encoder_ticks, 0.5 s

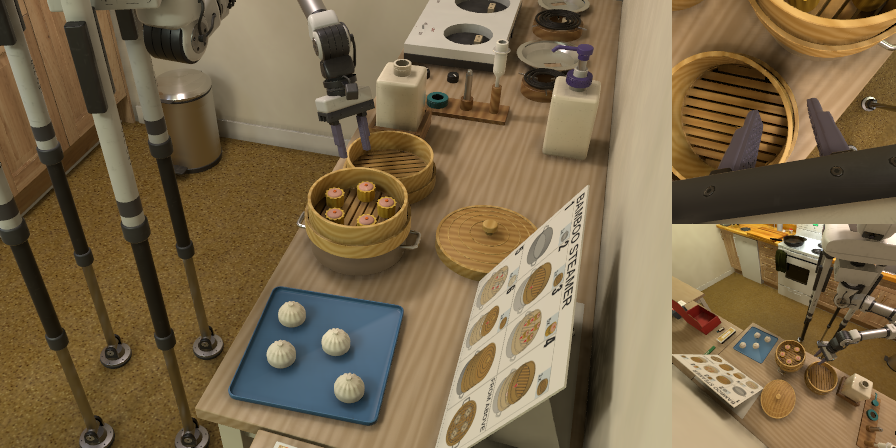R joints -66 98 98 140 96 57 -13, 590 -90 117, 18 -33 -93, -88 -47 0, 46. Torso joints 667. Base. Camera 537 -1369 972, 0 77 -64, 100 -3 -3
1294,3163,3160,3642,3138,2699,1895,46,667,0,0,2048

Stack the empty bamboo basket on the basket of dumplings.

1311,3120,3251,3630,3243,2674,1874,46,667,0,0,2048
